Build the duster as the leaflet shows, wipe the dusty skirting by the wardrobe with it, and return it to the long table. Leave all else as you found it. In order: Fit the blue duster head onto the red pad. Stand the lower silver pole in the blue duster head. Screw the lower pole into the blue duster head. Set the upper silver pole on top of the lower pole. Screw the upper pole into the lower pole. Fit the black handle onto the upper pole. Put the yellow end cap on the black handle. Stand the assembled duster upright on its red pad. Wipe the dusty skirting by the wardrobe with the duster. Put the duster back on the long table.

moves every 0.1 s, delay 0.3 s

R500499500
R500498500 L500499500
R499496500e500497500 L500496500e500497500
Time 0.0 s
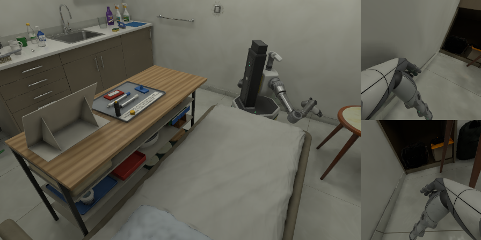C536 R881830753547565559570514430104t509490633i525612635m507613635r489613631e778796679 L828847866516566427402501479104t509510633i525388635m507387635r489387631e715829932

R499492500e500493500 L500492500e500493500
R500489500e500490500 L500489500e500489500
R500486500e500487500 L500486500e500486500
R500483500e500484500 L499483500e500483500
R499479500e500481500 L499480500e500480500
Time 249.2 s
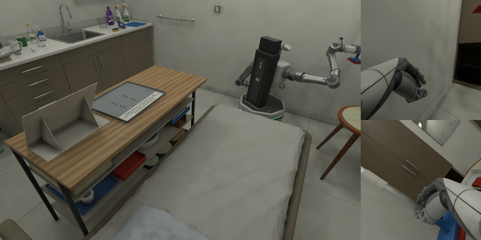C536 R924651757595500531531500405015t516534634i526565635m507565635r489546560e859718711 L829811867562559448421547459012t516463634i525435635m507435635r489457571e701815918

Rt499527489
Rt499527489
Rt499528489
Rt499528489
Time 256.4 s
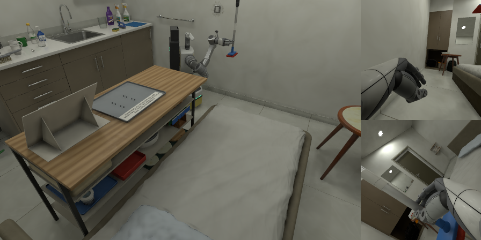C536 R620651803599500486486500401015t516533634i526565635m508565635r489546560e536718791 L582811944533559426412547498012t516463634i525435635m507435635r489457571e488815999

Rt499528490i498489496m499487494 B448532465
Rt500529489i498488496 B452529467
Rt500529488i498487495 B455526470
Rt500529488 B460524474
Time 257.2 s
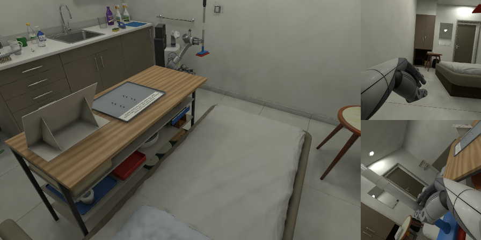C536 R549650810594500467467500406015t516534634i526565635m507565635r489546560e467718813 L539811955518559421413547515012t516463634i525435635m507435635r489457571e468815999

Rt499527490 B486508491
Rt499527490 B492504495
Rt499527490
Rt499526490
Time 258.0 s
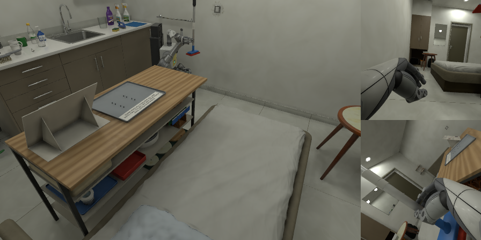C536 R531651814593500462462500407015t516534634i526565635m507565635r489546560e452718820 L529811959514559420414546520012t516463634i525435635m507435635r489457571e464815999

Rt499527490i498488496m499487494
Rt499527490
Rt499527490
Rt499527490
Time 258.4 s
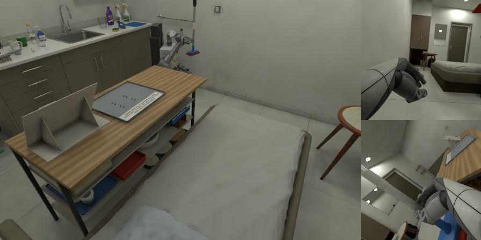C536 R531651814593500462462500407015t516534634i525565635m507565635r489546560e452718820 L529811959514559420414547520012t516463634i525435635m507435635r489457571e463815999

Rt499527490
R497498500t498526490
R492499495t498526490m500488494
R485500487500501500500t498526490
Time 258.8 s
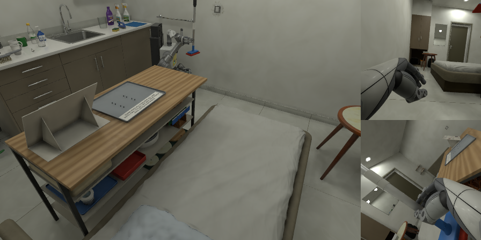C536 R531651814593500462462500407015t516534634i525565635m506565635r489546560e452718820 L529811959514559420414547520012t516463634i525435635m507435635r489457571e463815999

R475501477499502500500t498526490
R466501469499503499500t498526490i499489496
R461502464499503499500t498526490e502532498
R459501463499504499500t498526490e499529500
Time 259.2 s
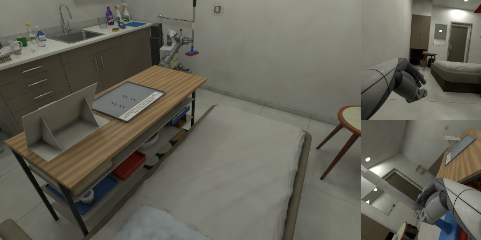C536 R526651810592500462462500408015t516533634i525565635m508565635r489546560e453725819 L529811959514559420414546520012t516463634i525435635m507435635r489457571e464815999

R458501462499504500500t498526490e499524501
R459500462499504500500t498526490e498520501 Le500500500
R459500463499504499500t498526490e497517501
R459500463499504499500t498526490e497513501
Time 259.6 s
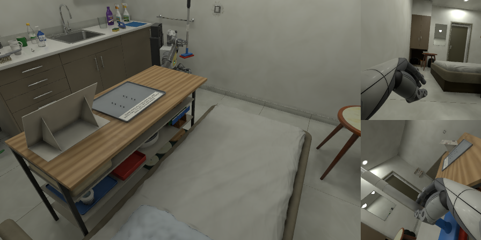C536 R510652794591499458458499409015t516534634i526565635m508565634r489546560e454737819 L529811959514559420414547520012t516463634i525435635m507435635r489457571e463814999

R458499463499504499500t498526490e496509501
R458500462500504499500t498526490e494507501
R459501462499504499500t498526490
R459500463499504500500t498526490
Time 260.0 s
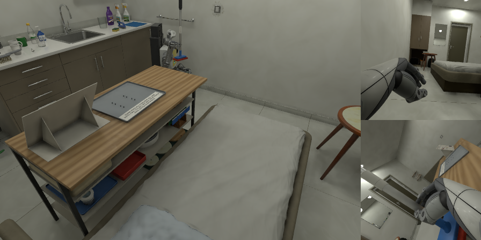C536 R493653778589499454454498411015t516534634i526565635m508565634r489546560e453743819 L529811959514559420414547520012t516463634i525435635m507435635r489457571e464815999

R459501463499504500500t498526490
R459501463499504499500t498526490
R459502463499504499500t498526490e492496500
R459503463499504499500t498526490e491494500
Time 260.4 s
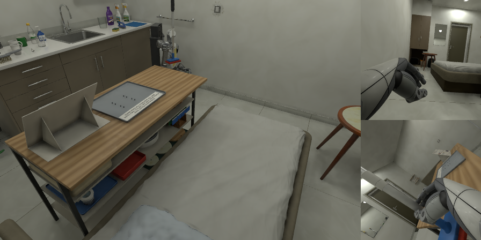C536 R475655761587499450450498413015t516534634i526565635m508565635r489546560e450744820 L529811959514559420414547520012t516463634i525435635m507435635r489457571e464815999

R460507464t498526490e491494500
R464511467t498526490e492498501
R471514474t498526490
R480514482t498526490
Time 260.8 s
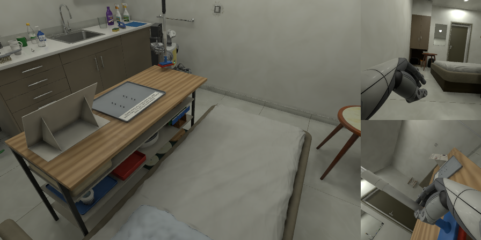C536 R458657745585498447447497415015t516534634i526565635m508565634r489546560e447742820 L529811959514559420414547520012t516463634i525435635m507435635r489457571e464815999

R490512491t498526490
R496510498t499526490
R499506501t499526490
R500503502500501500500t499526490
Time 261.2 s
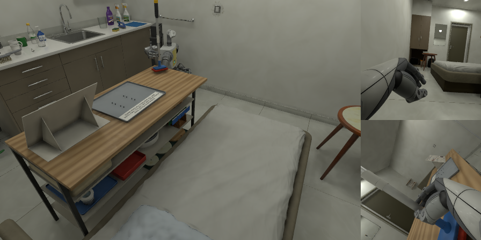C536 R447664734585497447447497415015t516534634i526565635m508565635r489546560e446743820 L529811959514559420414547520012t516463634i525435635m507435635r489457571e463815999

R500501501t499526490
Rt499526491
Rt499526490
Rt499526490
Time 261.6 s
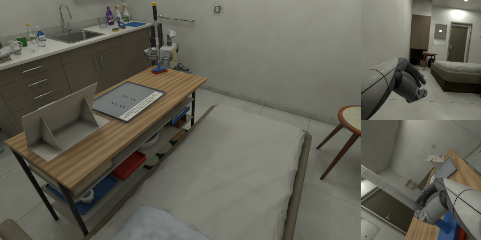C536 R446667734584497446446497416015t516534634i526565635m508565635r489546560e446745820 L529811959514559420414547519012t516463634i525435635m507435635r489457571e463814999

Rt499526491
Rt499526490i498488496
R499500501t499517494i498492497m499492496
Rt500504499i500498499m500498499
Rt500499500i500501500m500501500
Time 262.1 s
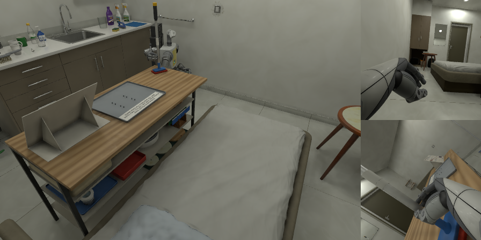C536 R447667734584497446446498416016t516533634i526565635m508565635r489546560e446745820 L529811959514559420414547519012t516463634i525435635m507435635r489457571e463815999

hold
Ri500501500
Rt500499500m500501500
Rt499497500i500503500m500504500
Rt499493500i500507500m500508500r500499504
Rt499491500i500510500m499511500r500499506
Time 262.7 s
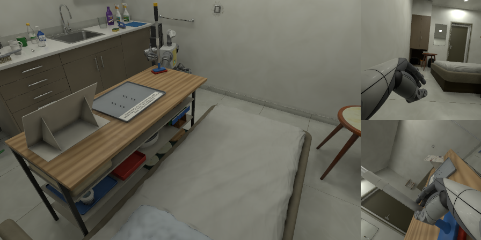C536 R446668734584497446446498416019t516532634i526567635m508567635r489546560e446745820 L529811959514559420414547520012t516463634i525435635m507435635r489457571e464815999

Rt498490500i500512500m499511500r500499506
Rt498490500i499512500m499511500r500499506
Rr500499505
hold
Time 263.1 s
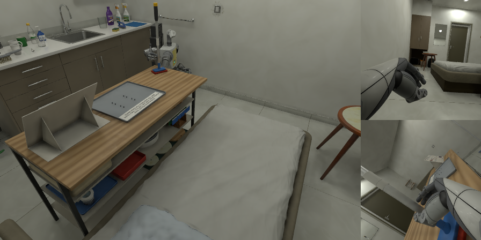C536 R446668734584497446446498416036t514524634i526576635m507577635r489545565e446745820 L529811959514559420414547520012t516463634i525435635m507435635r489457571e464815999

Ri500501500
hold
hold
hold
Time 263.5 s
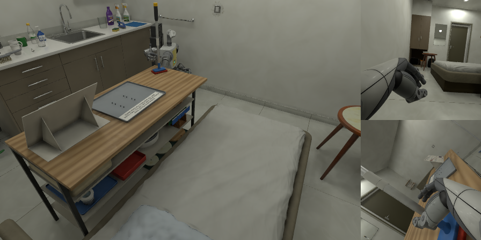C536 R446668734584497446446498416054t513516634i525586635m507586635r489544571e446745820 L529811959514559420414547520012t516463634i525435635m507435635r489457571e463815999

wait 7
R499499502
R496498504
R491497507
R482496512
R474495517
R468493521
R465492523
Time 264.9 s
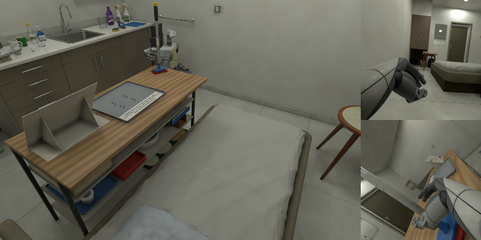C536 R444667736584497446446498416054t513516634i525586635m507586635r489544571e445745820 L529811959514559420414547520012t516463634i525435635m507435635r489457571e464815999

R465492523e489491501
R469494521e488491501
R475495516
R483496511
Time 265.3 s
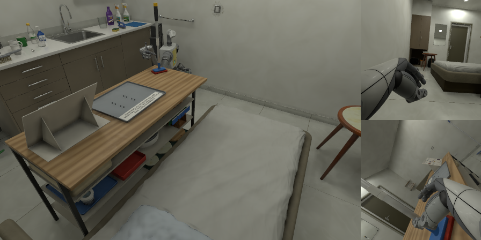C536 R431665744584497446446498416054t513516634i525586635m507586635r489544571e442741820 L529811959514559420414547520012t516463634i525435635m507435635r489457571e464815999

hold
R498498502
hold
hold
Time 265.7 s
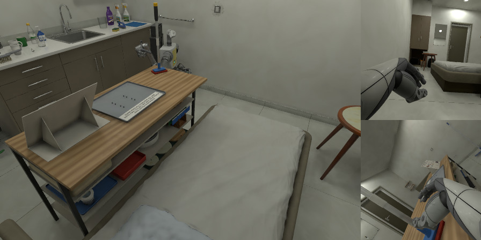C536 R421664750584497446446498416054t513516634i525586635m507586635r489544571e439738821 L529811959514559420414547520012t516463634i525435635m507435635r489457571e464815999

hold
hold
R501499501
hold
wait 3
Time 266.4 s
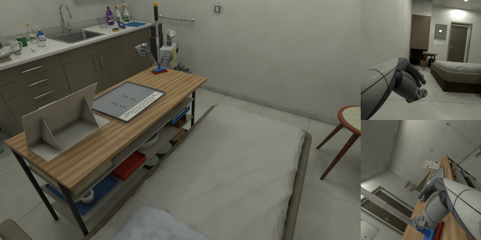C536 R421663750584497446446498416054t513516634i525586635m507586635r489544571e439738821 L529811959514559420414547520012t516463634i525435635m507435635r489457571e464815999

hold
hold
hold
hold
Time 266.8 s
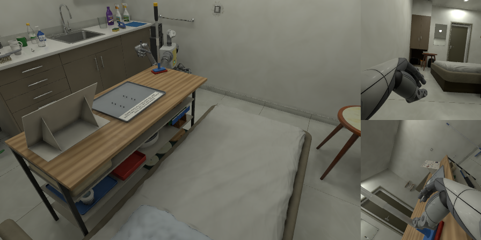C536 R421663750584497446446498416054t513516634i525586635m507586635r489544571e439738821 L529811959514559420414547519012t516463634i525435635m507435635r489457571e464815999

hold
hold
hold
hold
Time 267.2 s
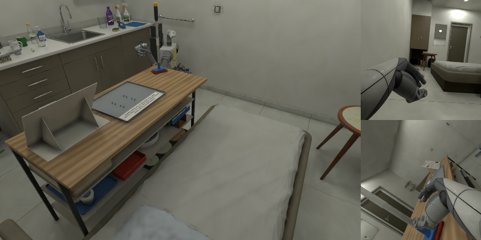C536 R421663750584497446446498416054t513516634i525586635m507586635r489544571e439738821 L529811959514559420414547519012t516463634i525435635m507435635r489457571e464815999

done
